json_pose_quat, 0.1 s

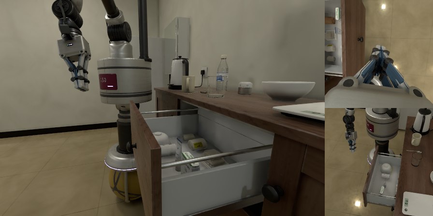R 457 223 299, 16 35 -92, 56 -80 -21, 0. Camera 752 692 321, -86 -47 -21, -48 88 -1
{"arm": {"position": [0.457, 0.223, 0.299], "rotation": [0.148, -0.941, -0.278, -0.127], "gripper": 0.000}}

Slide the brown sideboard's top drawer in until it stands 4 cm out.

{"arm": {"position": [0.459, 0.240, 0.282], "rotation": [0.184, -0.908, -0.352, -0.132]}}
